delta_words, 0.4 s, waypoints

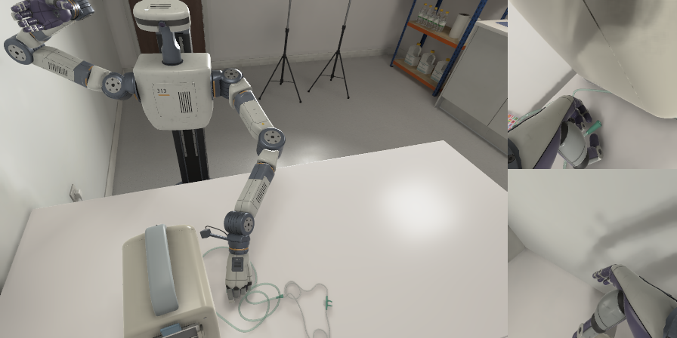R -535 215 809, 57 -15 -81, -81 0 -58, 96, tips 15 -12 123, 21 106 124, 4 106 125, -13 107 122, -28 104 102. L -35 881 374, 0 99 -14, -1 14 99, 12, tips 17 -28 106, 17 -66 107, 6 -43 74, -10 -40 66, -21 -39 59. Camera 1628, 2 69 73, 100 -3 0

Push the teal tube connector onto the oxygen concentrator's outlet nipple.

L down 4 tipaway 0 close 6t501496501i501504500m500500500r500500500l500500500
